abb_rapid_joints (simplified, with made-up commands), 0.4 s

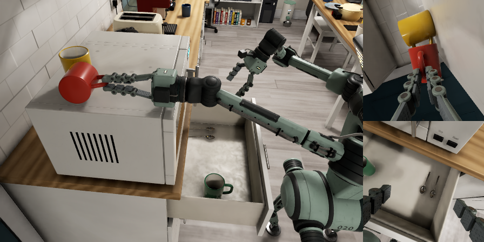R joints 84 50 -49 115 -103 103 44, 565 -198 1015, 51 11 -85, 21 -98 0, 116. L joints 124 22 -119 55 -135 27 -22, 911 186 1265, 100 -2 1, 1 14 -99, 10. Torso joints 280. Camera 684 713 1631, 7 -74 -67, -99 -11 1
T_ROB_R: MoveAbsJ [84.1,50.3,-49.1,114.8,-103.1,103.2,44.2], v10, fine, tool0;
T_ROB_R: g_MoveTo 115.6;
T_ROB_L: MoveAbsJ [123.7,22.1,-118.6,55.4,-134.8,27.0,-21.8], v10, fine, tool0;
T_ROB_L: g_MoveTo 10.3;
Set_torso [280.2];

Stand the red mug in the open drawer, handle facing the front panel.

T_ROB_R: MoveAbsJ [84.1,50.4,-49.1,114.9,-103.1,103.3,44.3], v10, fine, tool0;
T_ROB_L: MoveAbsJ [126.1,27.6,-116.8,66.3,-139.5,29.9,-18.5], v150, fine, tool0;
T_ROB_L: g_MoveTo 0.9;
